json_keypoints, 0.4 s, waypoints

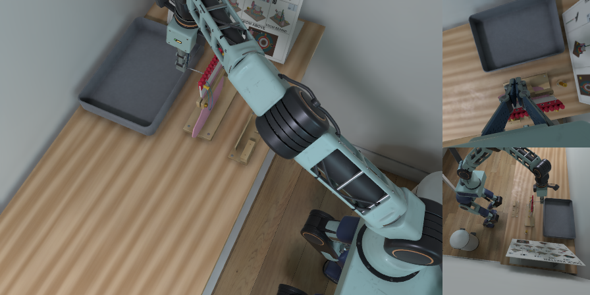R 660 -197 984, 20 0 -98, 2 -100 0, 1. Base. Camera 262 346 1825, 22 -39 -89, -90 -44 -3
{"arm": {"points": [635.1, -197.9, 1101.0, 659.3, -186.8, 983.5, 659.7, -207.9, 983.5]}, "base": [0.0, 0.0, 0.000]}

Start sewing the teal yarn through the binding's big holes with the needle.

{"arm": {"points": [627.5, -196.6, 1100.8, 651.4, -187.0, 983.2, 651.8, -207.0, 983.3]}, "base": [0.1, -0.1, 0.000]}
